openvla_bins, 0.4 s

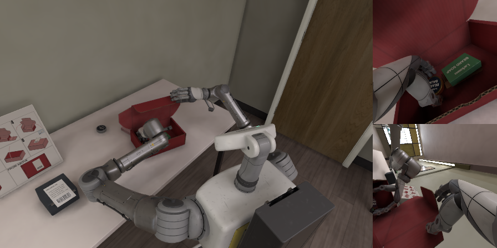R -56 -126 1351, -95 23 22, -26 -17 -95, 72, tips 12 7 133, 25 97 135, 6 95 135, -11 95 131. L -202 104 1363, -4 76 65, 53 57 -63, 66, tips 13 -16 134, 25 -99 135, 7 -97 134, -12 -101 132. Base. Camera 1748, 9 -78 -62

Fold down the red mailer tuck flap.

126 153 144 87 133 117 174 128 128 128 128 127 129 128 128 128 128 128 128 128 128 128 128 128 128 199 128 129 128 128 128 128 128 128 128 128 128 128 128 128 128
